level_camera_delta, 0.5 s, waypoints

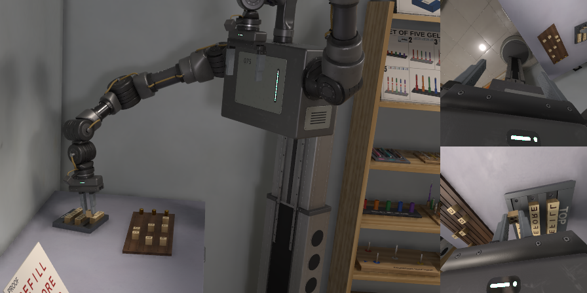R -398 739 1904, 16 99 -4, -96 16 23, 21. L 81 185 1608, 0 100 0, -64 0 77, 110. Camera 1562, 2 24 97, 100 -8 0

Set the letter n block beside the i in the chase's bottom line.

R498508499500501501479 L501500501500500500500
